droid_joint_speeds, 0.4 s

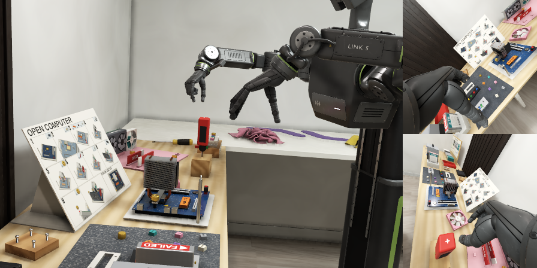R joints 94 93 -92 100 119 -63 -22, 434 -415 297, -12 25 -96, 88 47 1, 19, tips 13 17 105, 12 62 105, 6 36 62, -8 34 56, -18 33 50. L joints 131 74 -123 112 99 -56 6, 492 293 352, 0 0 -100, -87 50 0, 81, tips 13 10 103, 18 -89 104, 3 -90 105, -11 -90 102, -24 -88 86. Torso joints 747. Base. Camera 902 1247 513, -28 -94 -20, -96 27 6

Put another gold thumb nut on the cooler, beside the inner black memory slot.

[0.00, 0.00, 0.00, 0.00, 0.00, 0.00, 0.00, 0.76, 0.000, 0.000, 0.000, 0.000, 0.000, 0.000, 0.000, 0.000, 0.000, 0.000, 0.000, 0.000, 0.000, 0.000, 0.000, 0.00, 0.00, 0.00, 0.00, 0.00, 0.00, 0.00, 0.00, 0.000, 0.000, 0.000, 0.000, 0.000, 0.000, 0.000, 0.000, 0.000, 0.000, 0.000, 0.000, 0.000, 0.000, 0.000, 0.000, -0.041, 0.022, -0.148]
